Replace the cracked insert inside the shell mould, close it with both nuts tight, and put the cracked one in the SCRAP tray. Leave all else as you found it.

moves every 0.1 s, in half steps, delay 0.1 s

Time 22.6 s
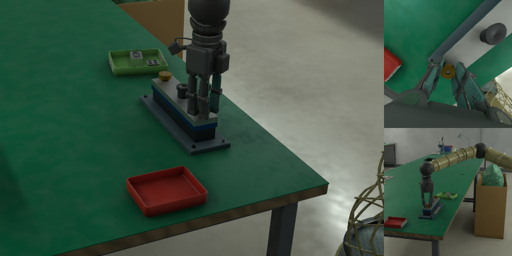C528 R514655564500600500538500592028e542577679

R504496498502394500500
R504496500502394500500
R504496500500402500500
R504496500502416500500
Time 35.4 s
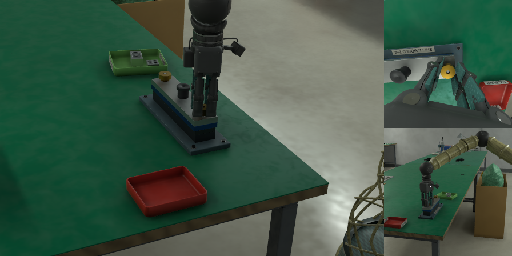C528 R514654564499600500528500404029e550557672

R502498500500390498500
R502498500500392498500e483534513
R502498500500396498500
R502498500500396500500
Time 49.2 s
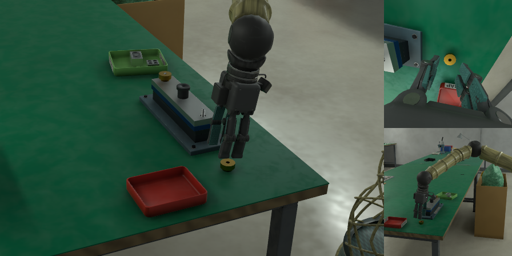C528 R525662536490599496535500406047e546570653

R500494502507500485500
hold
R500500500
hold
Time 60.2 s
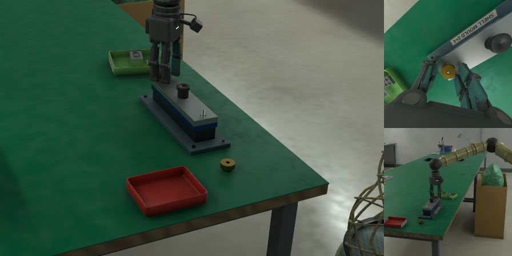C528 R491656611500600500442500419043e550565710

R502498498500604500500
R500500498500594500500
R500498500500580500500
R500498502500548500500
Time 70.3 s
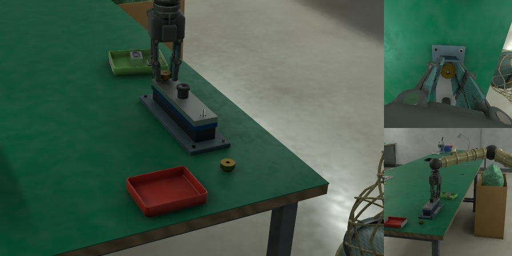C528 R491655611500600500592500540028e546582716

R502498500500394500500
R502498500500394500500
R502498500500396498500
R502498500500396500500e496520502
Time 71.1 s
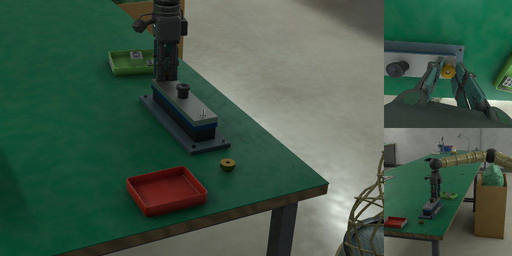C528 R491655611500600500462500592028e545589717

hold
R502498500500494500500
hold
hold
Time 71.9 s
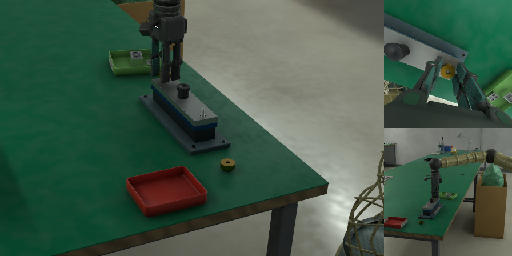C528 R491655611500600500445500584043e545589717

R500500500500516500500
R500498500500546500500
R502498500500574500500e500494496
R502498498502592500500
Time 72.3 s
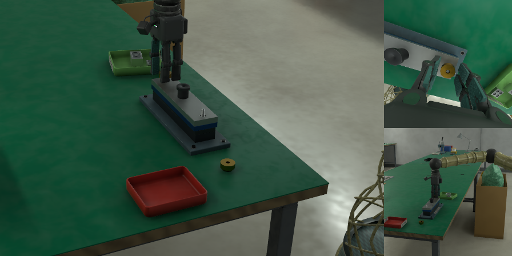C528 R491655611500600500459500591043e545588717

R500500500500602500500
R500500500500604500500
R500500500500606500500
R500498498500604500500e502490498
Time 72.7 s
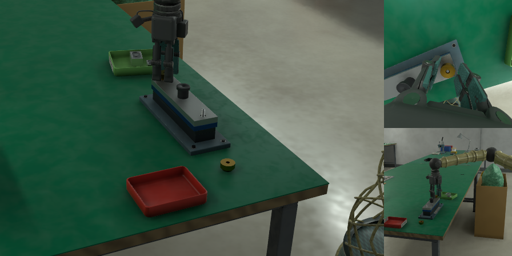C528 R491655611500600500531500595043e546585716

R500498500500604500500
R500500502500604500500
R500500500500604500500
R502498498500606500500
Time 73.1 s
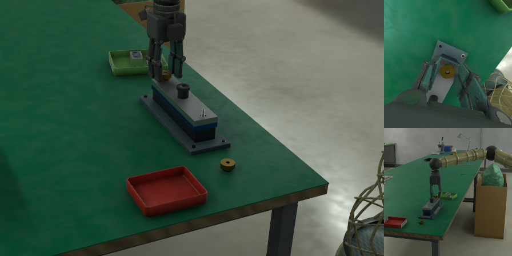C528 R491655611500600500593500536043e546581716

R502498498500606500500
R502498500500606500500
R500498500500604500500e504484498
R500500500500604500500
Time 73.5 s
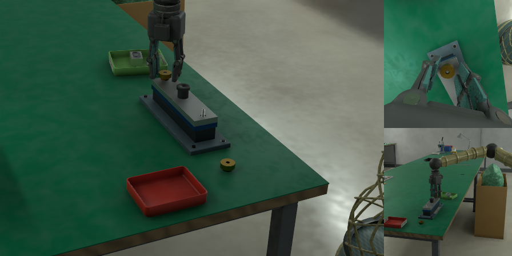C528 R491655611500600500591500458043e547576715

R500500500500604500500
R502498498500604500500
R500498498500604500500
R500500500502604500500e505480492
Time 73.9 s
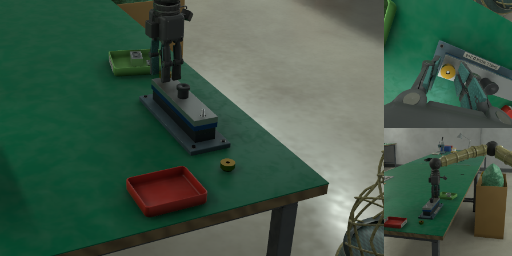C528 R491655611500600499543499410043e548573713

R500500500502604500500
R502500500500604500500
R500496498500606502500
R500498500500606502500
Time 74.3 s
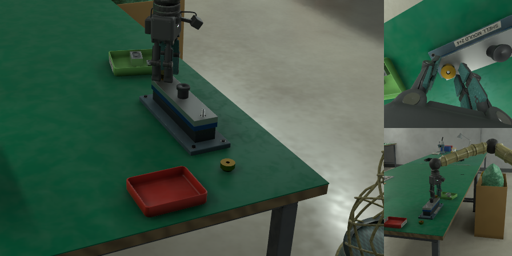C528 R491655611500600500457500410043e550566710

R500500500500604500500
R500500500500598500500
R500498500500586500500e507478487
R502498500500562500500
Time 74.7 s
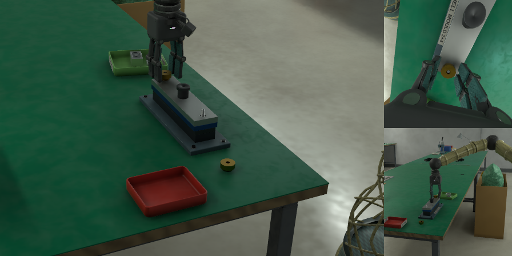C528 R491655611499600500407499464043e552560707

R502500500500530500500
hold
hold
R500498500500500500460
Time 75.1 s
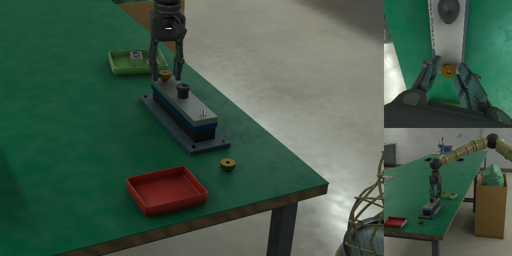C528 R491655611500600500401500484043e552559707

R500498500500500500460
R500500500500500500463
R502500500
R502500500502486500500
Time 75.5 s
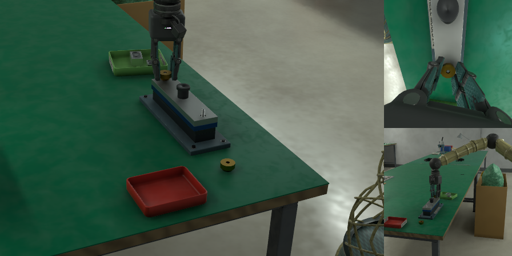C528 R491655611499600500401499484028e552559707

R502500500502456500500
R502500500500428498500
R502500500500410498500
R502500500500398500500
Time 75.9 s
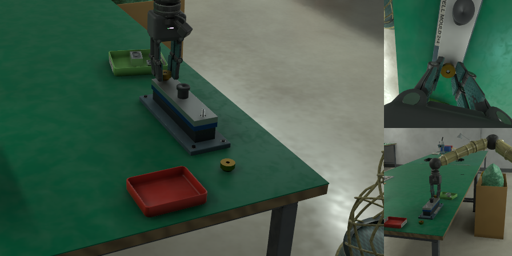C528 R491655611499600500415500448028e551562709

R502500500500394498500
R502500500500396498500
R502500500500396500500e491532515
R502500500500394500500
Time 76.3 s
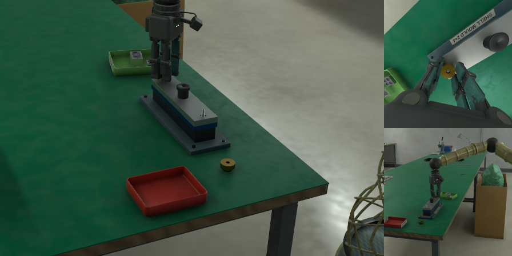C528 R491655611499600500467500406028e550567711

R502500500500394498500
R502498500500394498500
R504498500500394500500
R504498502500396500500
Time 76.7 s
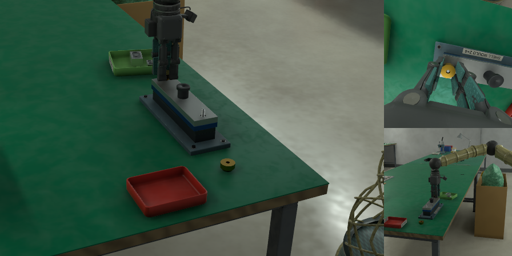C528 R491655611500600500544500410028e548573713

R502498502500396498500
R502498502502396500500e492528505
R502498500502394500500
R502498502500394498500
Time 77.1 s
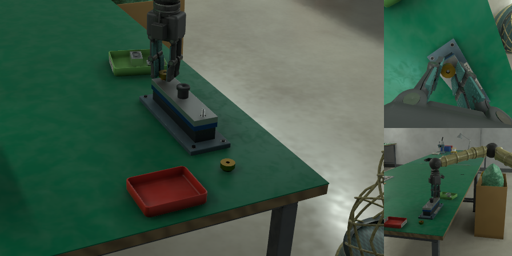C528 R491655611500600500595500468028e547578715

R502498502500396500500
R502498502500396500500
R502498502500396500500
R502498502502394500500
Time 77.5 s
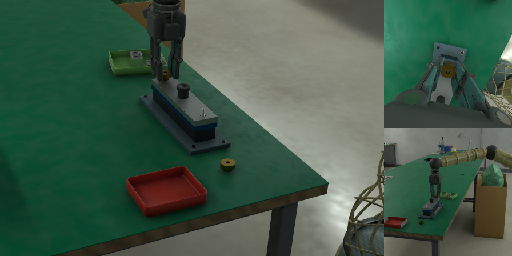C528 R491655611500600499589500545028e546582716

R502498502502394500500
R502498502500396500500e496522504
R502498502500396500500
R502498502500394500500
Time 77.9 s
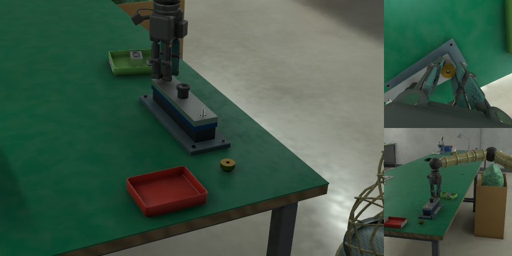C528 R491654611500600500530500595028e546586717

R502498502500400500500
R502498500500412500500
R502498500500434500500
R502498500500466500500
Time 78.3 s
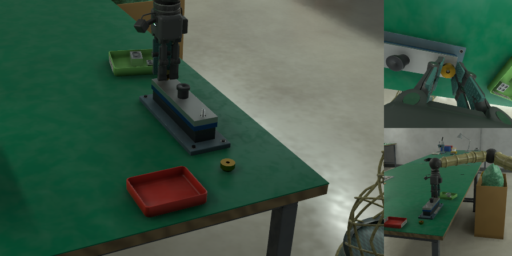C528 R491654611500600500458500591028e545588717

hold
hold
R502498500500500500514
hold
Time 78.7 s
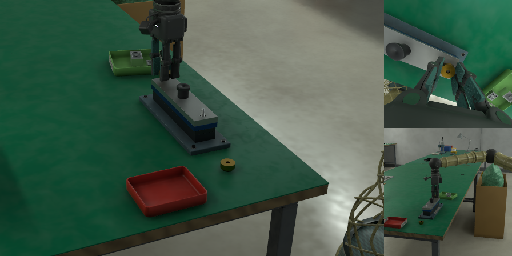C528 R491654611500600500445500583028e545589717

hold
hold
R500500500500504500500
R500500500500526500500
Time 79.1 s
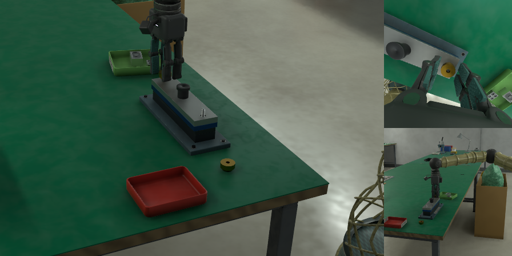C528 R491654611500600500445500584043e545589717

R500500500500554500500
R500500498500580500500e500496498
R502500498502596500500
R502500500502602500500
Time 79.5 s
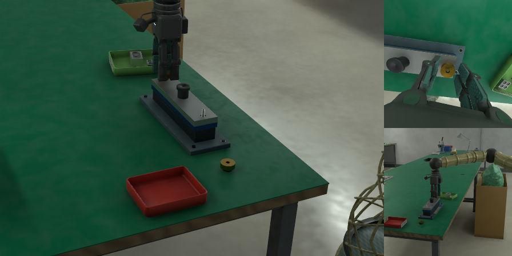C528 R491654611500600500479500598043e545588717

R500498500500606500500
R500498500500606500500
R500500500500604500500e502490498
R500500500500604500500
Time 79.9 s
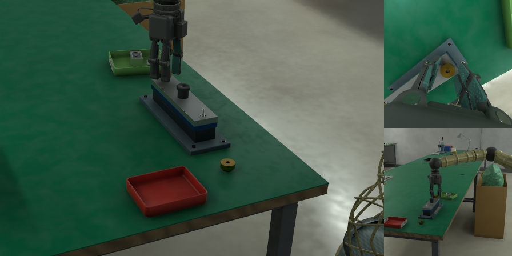C528 R491654611500600500555499584043e546584716

R500500500500604500500
R502498500500604500500
R502498498500604500500
R500500500500604500500
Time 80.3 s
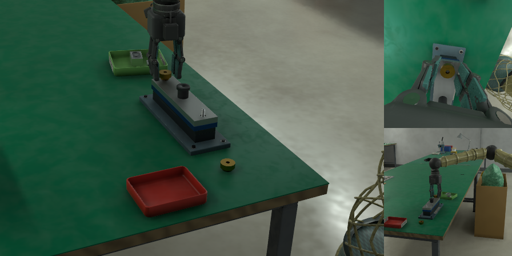C528 R491654611501600500599499510043e547579715

R500500500500604500500e504484498
R500500500500606502500
R502500498500604500500
R502500498500604500500
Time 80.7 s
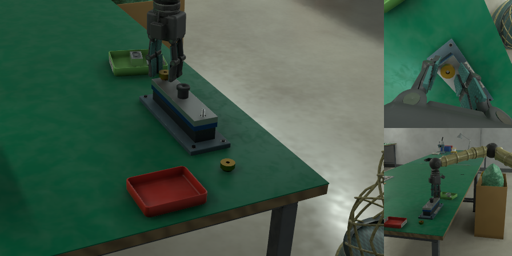C528 R491655611500600500577500436043e548575714

R500498500500604500500
R500498500502606500500e503482492
R500498500502606500500
R500500500500604500500
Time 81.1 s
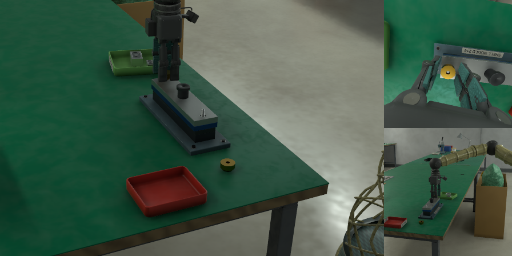C528 R491654611500600500509500400043e549570712

R500500500500604500500
R502500498500604500500
R500500498500604502500
R500500500500604500500
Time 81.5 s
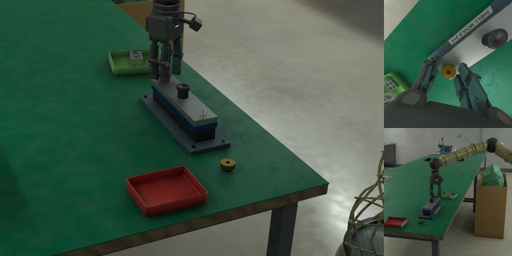C528 R491655611500600500443500418043e550566710

R500498500500596500500
R502498500502582500500
R500498500500552500500e504490494
R500500500500522500500
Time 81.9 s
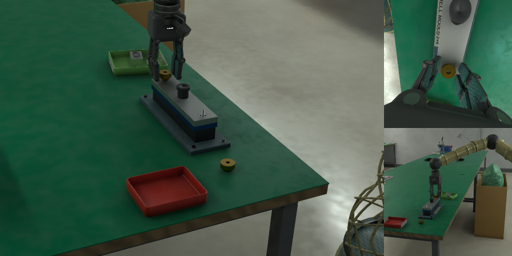C528 R491655611500600500403500475043e552559707

hold
R500498500500500500460
R502498498500498500460
R502500500500498500461
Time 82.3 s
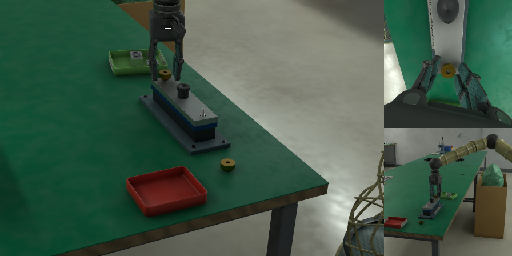C528 R491655611500600500401500484039e552559707

hold
hold
R502500500500478500500
R502500500500448500500
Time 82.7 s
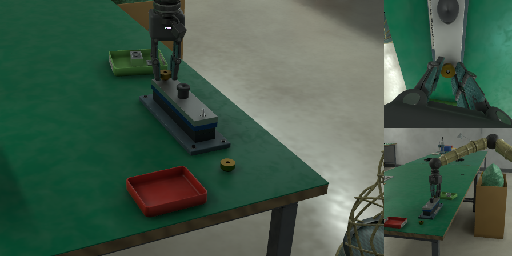C528 R491654611500600500403500478029e552560707

R502500500500422500500
R502500500500404500500
R502500500500396500500
R502500500500394500500
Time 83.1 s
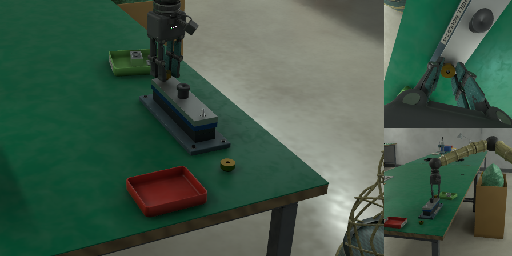C528 R491654611500600500437500422028e550565710

R502500500500392500500
R502500500500392500500
R502500500500394500500e491534515
R504500500500394500500
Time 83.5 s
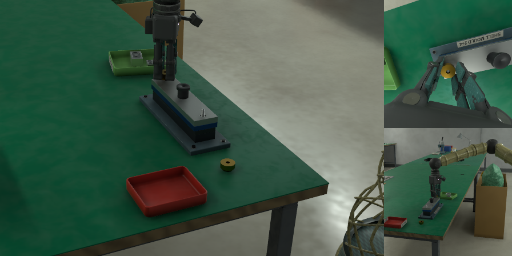C528 R491654611500600500502500400028e549569712

R504500500500394500500
R502500502500392500500
R502500502500394498500
R502500502500394500500
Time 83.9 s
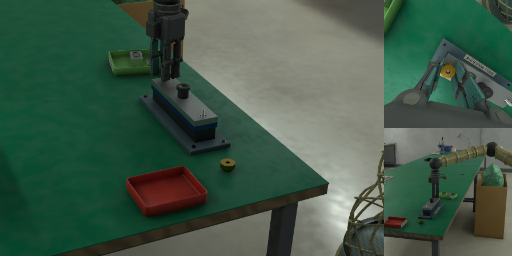C528 R491654611500600499573500431028e548575714

R502500502500394500500
R502500502502394500500
R502500502502394500500e494526504
R502500502500394500500
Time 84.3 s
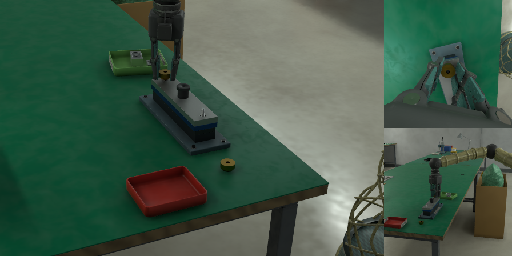C528 R491654611500600500599500513028e547581716

R502500502500394500500
R502500502502392500500
R502500502502394500500
R502500502500394500500
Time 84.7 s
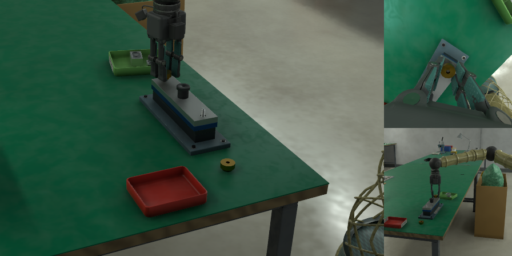C528 R491654611500600500560500580028e546584716

R502500502500394500500
R502500502502396500500e496520502
R502500502500398500500
R502500502500404500500
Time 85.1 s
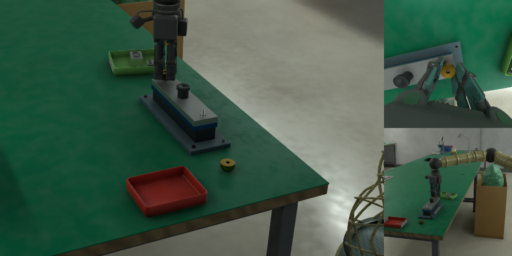C528 R491654611500600500487500599028e545588717

R502500500502416500500
R502498500502434500500
R502494500500454500500
R502492500500474500500
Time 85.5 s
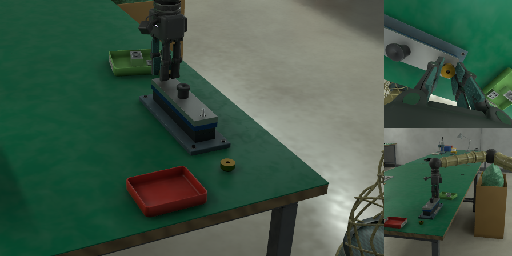C528 R491654611500600500441500580028e545589717

R502494500500488500500
hold
hold
R502476500
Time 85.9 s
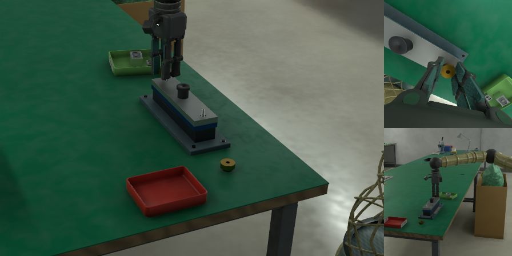C528 R491653611500600500436500577028e545589717

R498454498500506500500
R487444489500532500500
R470452476502560500500
R444474456502580500500e487488435
